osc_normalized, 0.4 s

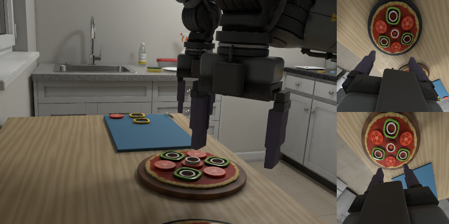R 260 -57 1010, 1 0 -100, 96 -29 1, 57. L 333 279 1033, 0 0 -100, 64 -77 0, 94. Base. Camera 543 667 1180, -28 -93 -23, -96 28 4

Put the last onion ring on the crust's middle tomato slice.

[-0.021, -0.074, 0.102, 0.005, -0.001, -0.031, -1.00, 0.000, 0.000, 0.000, 0.000, 0.000, 0.000, -1.00, 0.000, 0.000, 0.000]
